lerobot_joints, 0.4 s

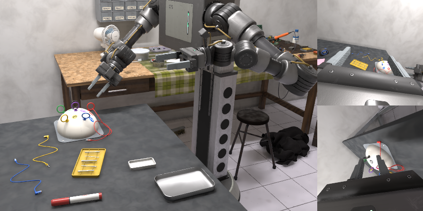R joints 44 10 -67 110 -3 -92 8, 565 9 903, 77 10 -63, -60 45 -66, 37. L joints -28 59 38 144 -25 -25 -101, 464 402 1113, 97 -24 -7, -25 -97 -2, 110. Torso joints 719. Camera 1046 1307 1408, -49 -78 -39, -85 52 1
{"right_j1.pos": 43.9, "right_j2.pos": 10.4, "right_j3.pos": -67.4, "right_j4.pos": 109.8, "right_j5.pos": -3.0, "right_j6.pos": -92.5, "right_j7.pos": 7.6, "right_grip.pos": 34, "left_j1.pos": -27.7, "left_j2.pos": 58.9, "left_j3.pos": 37.8, "left_j4.pos": 143.6, "left_j5.pos": -24.9, "left_j6.pos": -25.1, "left_j7.pos": -101.5, "left_grip.pos": 100, "t1.pos": 718.8}

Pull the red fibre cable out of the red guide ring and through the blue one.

{"right_j1.pos": 52.9, "right_j2.pos": 1.0, "right_j3.pos": -85.9, "right_j4.pos": 97.7, "right_j5.pos": -1.7, "right_j6.pos": -102.6, "right_j7.pos": 34.9, "right_grip.pos": 25, "left_j1.pos": -27.6, "left_j2.pos": 59.0, "left_j3.pos": 37.5, "left_j4.pos": 143.6, "left_j5.pos": -24.9, "left_j6.pos": -25.3, "left_j7.pos": -101.4, "left_grip.pos": 100, "t1.pos": 718.8}
